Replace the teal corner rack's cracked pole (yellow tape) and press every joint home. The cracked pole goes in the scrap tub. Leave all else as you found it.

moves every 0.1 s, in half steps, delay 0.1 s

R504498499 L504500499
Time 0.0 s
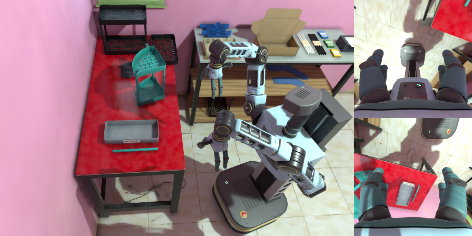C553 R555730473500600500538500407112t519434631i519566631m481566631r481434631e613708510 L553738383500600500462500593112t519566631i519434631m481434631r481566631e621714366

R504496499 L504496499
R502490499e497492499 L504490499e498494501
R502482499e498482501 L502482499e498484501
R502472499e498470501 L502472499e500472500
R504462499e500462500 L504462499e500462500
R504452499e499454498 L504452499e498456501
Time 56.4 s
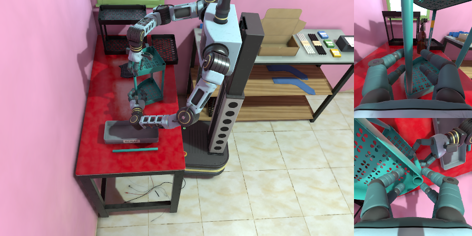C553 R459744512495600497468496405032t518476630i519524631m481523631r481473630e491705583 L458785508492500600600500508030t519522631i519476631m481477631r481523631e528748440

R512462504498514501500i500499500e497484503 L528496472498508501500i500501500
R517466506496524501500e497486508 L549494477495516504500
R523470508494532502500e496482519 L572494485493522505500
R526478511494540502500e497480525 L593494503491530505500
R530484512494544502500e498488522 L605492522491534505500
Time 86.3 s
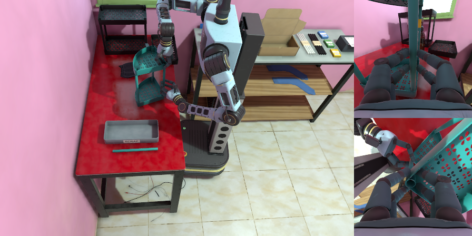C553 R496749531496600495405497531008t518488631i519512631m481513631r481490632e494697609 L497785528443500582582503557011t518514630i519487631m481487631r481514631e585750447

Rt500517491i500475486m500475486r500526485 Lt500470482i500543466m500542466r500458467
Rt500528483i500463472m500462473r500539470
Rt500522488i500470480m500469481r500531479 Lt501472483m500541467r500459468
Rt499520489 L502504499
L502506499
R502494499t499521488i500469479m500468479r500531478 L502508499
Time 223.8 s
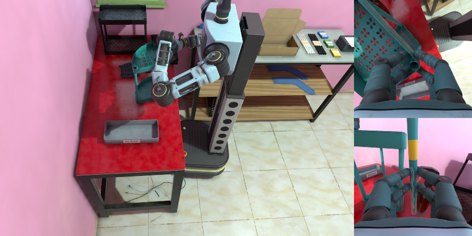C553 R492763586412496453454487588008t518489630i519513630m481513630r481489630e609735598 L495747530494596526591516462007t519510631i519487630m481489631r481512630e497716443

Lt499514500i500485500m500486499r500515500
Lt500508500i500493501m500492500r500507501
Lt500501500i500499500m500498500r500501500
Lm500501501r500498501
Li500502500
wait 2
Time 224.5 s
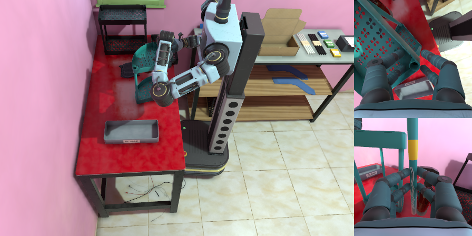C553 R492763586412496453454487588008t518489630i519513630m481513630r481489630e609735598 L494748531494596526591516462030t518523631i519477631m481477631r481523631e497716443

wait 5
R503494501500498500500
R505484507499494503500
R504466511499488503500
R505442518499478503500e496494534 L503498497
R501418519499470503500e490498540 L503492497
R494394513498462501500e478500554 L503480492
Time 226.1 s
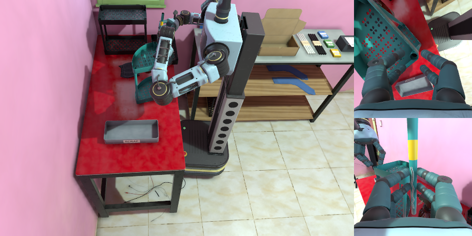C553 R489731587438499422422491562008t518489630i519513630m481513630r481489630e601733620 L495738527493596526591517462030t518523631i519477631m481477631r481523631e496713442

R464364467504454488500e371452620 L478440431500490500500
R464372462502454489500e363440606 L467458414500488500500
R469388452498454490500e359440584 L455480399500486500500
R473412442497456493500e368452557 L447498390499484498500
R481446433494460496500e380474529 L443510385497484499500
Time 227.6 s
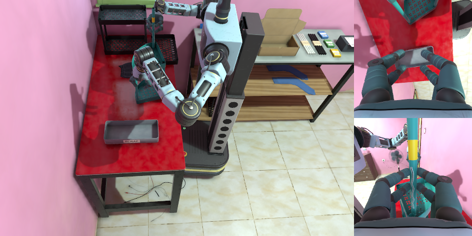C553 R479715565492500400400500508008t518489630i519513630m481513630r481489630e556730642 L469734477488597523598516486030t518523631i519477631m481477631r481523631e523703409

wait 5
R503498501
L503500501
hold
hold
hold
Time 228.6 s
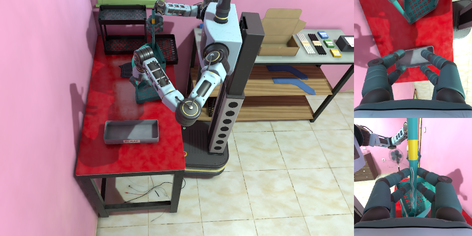C553 R479716565492500400400500508008t518489630i519513630m481513630r481489630e556731642 L469734477488597523598516486030t518523631i519477631m481477631r481523631e523703409

R503502501
R503506501
R503512501
R504514499
R504516499
R502516499
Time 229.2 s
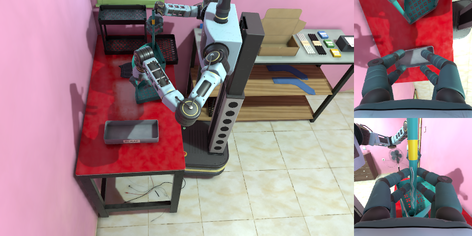C553 R479718565492500400400501508008t518489630i519513630m481513630r481489630e556731641 L469734477488597523598516486030t518523631i519477631m481477631r481523631e523703409

R502518499
R500518500
R502516499
R503516501
hold
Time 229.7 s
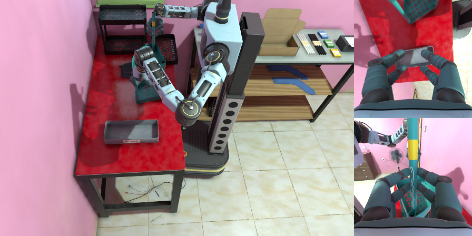C553 R480721565492500400400500508008t518489630i519513630m481513630r481489630e557732641 L469734477487597523598516486030t518523631i519477631m481477631r481523631e523703409

R503510501
R500512500500500500500
R500512500
R500512500
R502512499
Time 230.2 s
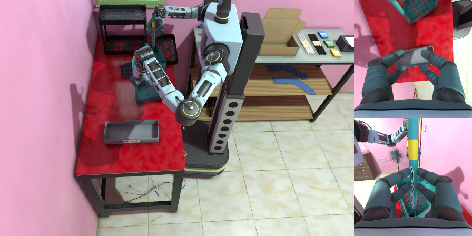C553 R480722565491500400400500509008t518489630i519513630m481513630r481489630e557733640 L469734477487597523598516486030t518523631i519477631m481477631r481523631e523703409

R502510499
hold
R502512499
R502514499
R500514500t501528482i500458467m500458467r500540468
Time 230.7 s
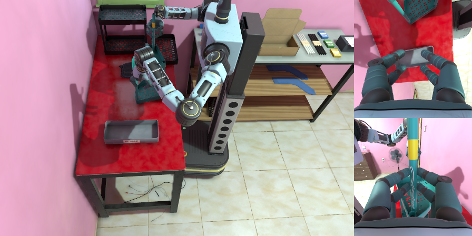C553 R480723565491500400400500509008t518489630i519513630m481513630r481489630e557733640 L469734477487597523598516486030t518523631i519477631m481477631r481523631e523703409

hold
R500516500
hold
hold
hold
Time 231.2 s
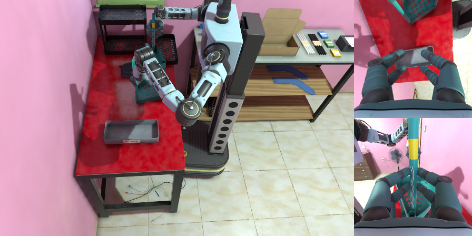C553 R480723565491499400400500509008t519489629i519513630m481513630r481489630e557733640 L469734477487597523598516486030t518523631i519477631m481477631r481523631e523703409

R502514499
R502514499
R502516499
hold
hold
R500514500
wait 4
R502516499
hold
hold
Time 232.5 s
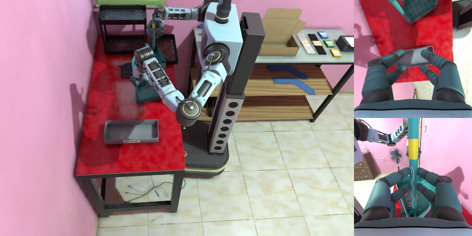C553 R480724565491499400400500509008t519489630i519513630m481513630r481489630e557734640 L469734477487597523598516486030t518523631i519477631m481477631r481523631e523703409

R500516500
hold
hold
hold
R500518500
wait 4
R500516500
hold
hold
R500518500
hold
hold
R499516498
hold
hold
R500518500
hold
hold
R500506500
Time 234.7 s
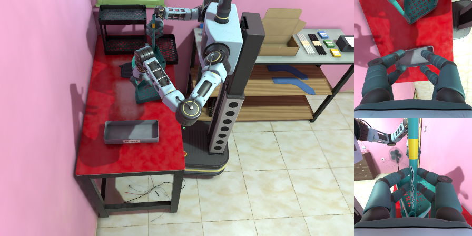C553 R480724565491499400400499509008t519489630i519513630m481513630r481489630e557734639 L469734477487597523598516486030t518523631i519477631m481477631r481523631e523703409

R500512500
R500510500
R501504497
R503496492502498499500
R507488484502496499500
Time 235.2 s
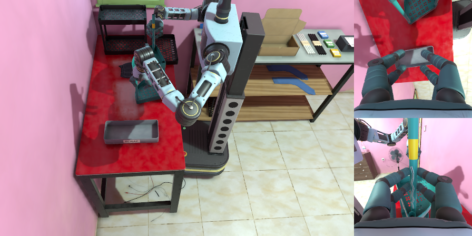C553 R480724565491500400400500509008t519489630i519513630m481513630r481489630e557734640 L469734477488597523598516486030t518523631i519477631m481477631r481523631e523703409

R513482467500490500500
R520476447500482500500
R528480423500474500500
R532482406500470500500
R534490399500468500500
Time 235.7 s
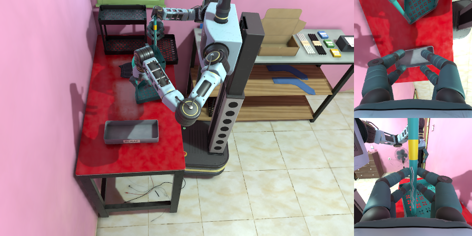C553 R483720555503500400400500497008t519489630i519513630m481513630r481489630e552734639 L469734477487597523598516486030t518523631i519477631m481477631r481523631e523703409

R534494399500468500500
R529500414502472499500
R524504433502476499500
R518508457
R512508476500492500500
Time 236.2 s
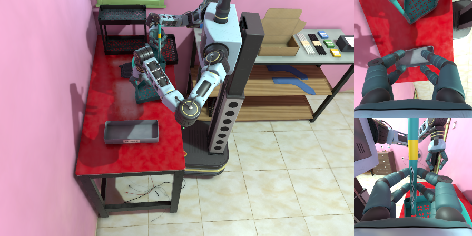C553 R489720536524501403403501476008t519489630i519513630m481513630r481489630e539739631 L469734477488597523598516486030t518523631i519477631m481477631r481523631e523703409

hold
hold
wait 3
R502504499
R502510499
R503514501
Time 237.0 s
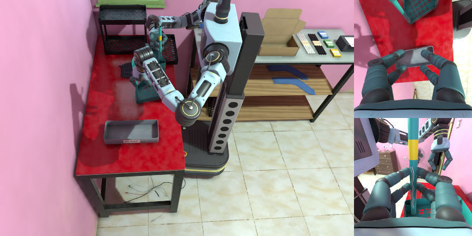C553 R490721534526501403403501474008t519489630i519513630m481513630r481489630e537740629 L469734477488597523598516486030t518523631i519477631m481477631r481523631e523703409

R503516501
R503518501
R502520499
R500516500
R500518500
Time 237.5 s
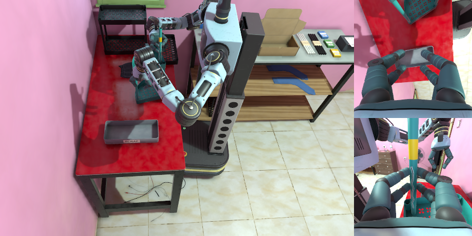C553 R490723534526500403403500474008t519489630i519513630m481513630r481489630e538741628 L469734477487597523598516486030t518523631i519477631m481477631r481523631e523703409

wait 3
R501514502
hold
hold
R498516501
hold
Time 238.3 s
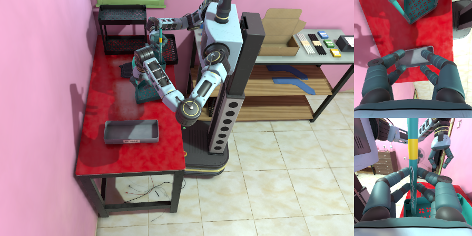C553 R490724534526500403403500474008t519489630i519513630m481513630r481489630e538741628 L469734477487597523598516486030t518523631i519477631m481477631r481523631e523703409

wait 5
R500516500
hold
hold
hold
hold
R498516501
hold
hold
hold
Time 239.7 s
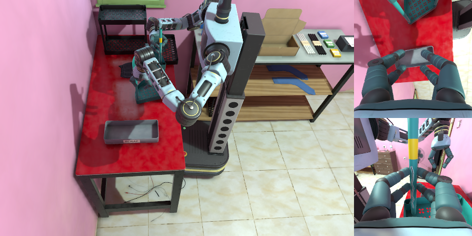C553 R490724534526500403403500474008t519489630i519513630m481513630r481489630e538741628 L469734477487597523598516486030t518523631i519477631m481477631r481523631e523703409

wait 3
R499518503
hold
R498516501
hold
R498516501
hold
hold
R500518500
hold
hold
R498516501
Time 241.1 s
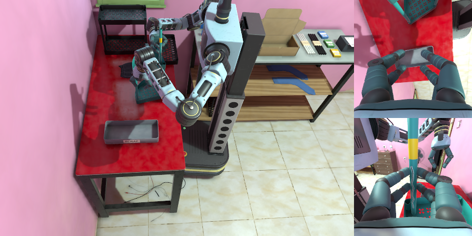C553 R490724534526500403403500474008t519489630i519513630m481513630r481489630e538742628 L469734477487597523598516486030t518523631i519477631m481477631r481523631e523703409

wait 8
R498518501
hold
hold
R500516500
hold
hold
R498506501502500499500
R499512503
R499510503
R500504500
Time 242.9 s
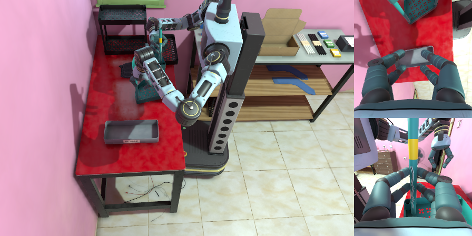C553 R490724534526500403403500474008t519489629i519513630m481513630r481489630e538742628 L469734477487597523598516486030t518523631i519477631m481477631r481523631e523703409

R495496498504502499500
R487488494502504499500
R470482488502510499500
R454480481500516500500
R434482472500524500500
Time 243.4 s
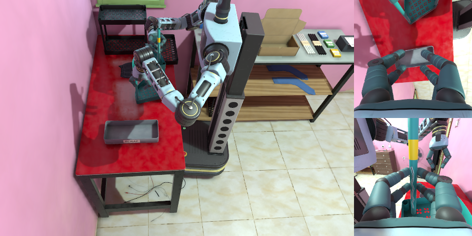C553 R487723533523501403403501477008t519489629i519513630m481513630r481489630e537741627 L469734477488597523598516486030t518523631i519477631m481477631r481523631e523703409

R415486464500532500500
R405492459500536500500
R406496461500536500500
R421502468500530500500 L503500501
R439506474500524500500
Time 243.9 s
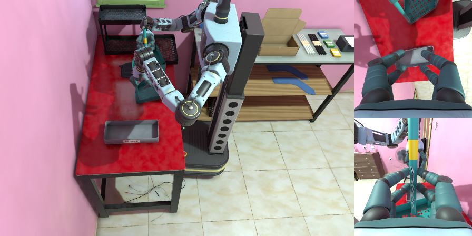C553 R469720526503501400400501497008t519489629i519513630m481513630r481489630e529742621 L469734477488597523598516486030t518523631i519477631m481477631r481523631e523703409

R461508483501516502500
R479508491501510502500
R492506497
hold
hold
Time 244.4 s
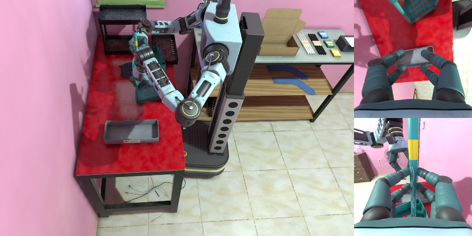C553 R460722522492501400400501508008t519489629i519513630m481513630r481489630e526742618 L469734477488597523598516486030t518523631i519477631m481477631r481523631e523703409

hold
hold
R503502501
R503508501
R503514501
R503516501
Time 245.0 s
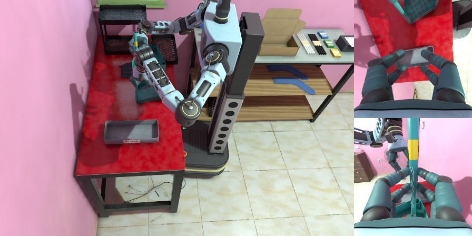C553 R460723522492501400400500508008t519489629i519513630m481513630r481489630e526743617 L469734477488597523598516486030t518523631i519477631m481477631r481523631e523703409

R501516502
R501520502
R501522502
R500518500
R500518500
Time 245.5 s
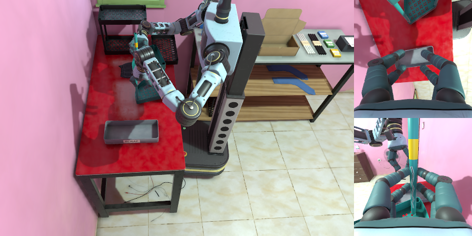C553 R460724522491500400400500509008t519489629i519513630m481513630r481489630e527743617 L469734477487597523598516486030t518523631i519477631m481477631r481523631e523703409

hold
R500520500501500497500
hold
hold
hold
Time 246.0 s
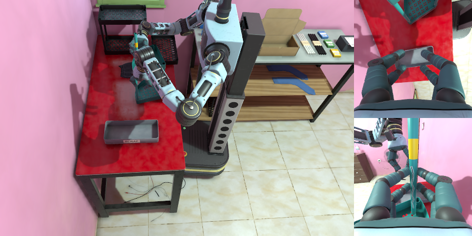C553 R460724522491500400400500509008t519489629i519513630m481513630r481489630e527744616 L469734477487597523598516486030t518523631i519477631m481477631r481523631e523703409

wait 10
R500522500
hold
R498520501
hold
hold
hold
R498508501502500499500
R500514500
R500512500
R501508502
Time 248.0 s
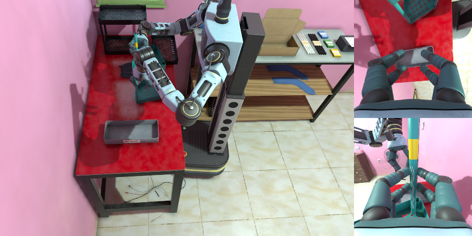C553 R460724522491500400400500509008t519489629i519513630m481513630r481489630e527744616 L469734477487597523598516486030t518523631i519477631m481477631r481523631e523703409

R505500509
R509492518
R519486538
R529480559
R542482582500500500500
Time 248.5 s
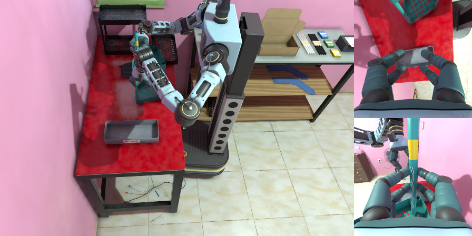C553 R461723526491501400400500509008t519489629i519513630m481513630r481489630e529743619 L468734477488597523598516486030t518523631i519477631m481477631r481523631e523703409

R549486601
R554492612
R554494618
R555498614
R552502607
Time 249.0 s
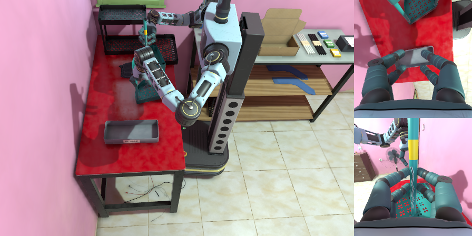C553 R471721548490501400400501510008t519489629i519513630m481513630r481489630e543740632 L469734477488597523598516486030t518523631i519477631m481477631r481523631e523703409

R544504588e562474534
R535506570
R522508545
R513510527
R507508512
